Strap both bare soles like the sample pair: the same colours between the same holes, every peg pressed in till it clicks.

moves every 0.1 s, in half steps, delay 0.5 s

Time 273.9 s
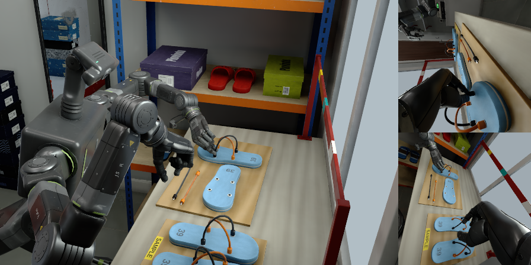C527 R487626446500600501572499570011t515529624i515565625m506544574r490540566l479539560e439638393 L518676564573566479521507597000t512460625i516444627m506456569r490459561l479460556e438646654

Lt502509501i499491499r500500502l500500502
Lt501503500i500496499
Lt500501500i500499500r500501501
Lr500501501
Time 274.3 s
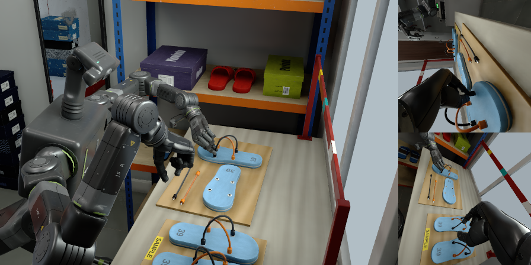C527 R488626446500600501572500570011t515529624i515565625m506544574r490540566l479539560e439638393 L518676564572566480522506597000t512461625i516444627m506456571r490459562l479460557e438646654

L498496500502500498500
L498494500
L494490499504500499500
L488488500
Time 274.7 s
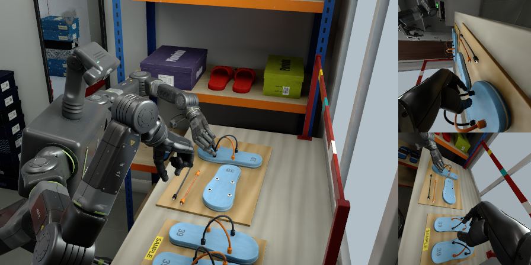C527 R488626446500600501572500570011t515529624i515565625m506544574r490540566l479539560e439638393 L518676565572567480521506597011t515471625i515435625m506456574r490459565l478461559e438646654

L479482503
L475476507502500500500
L471462506504500502500
L473450505503500504500
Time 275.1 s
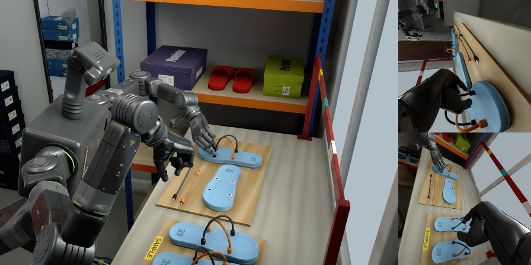C527 R488626446500600501572500570011t515529624i515565625m506544574r490540566l479539560e439638393 L518676565572566481521505598011t515472625i515435625m506456574r490460566l478461560e438646654

L479436505503500510500
L486426502504500515500
L494422501506500517500e532470488
L500430500506500515500e536464482
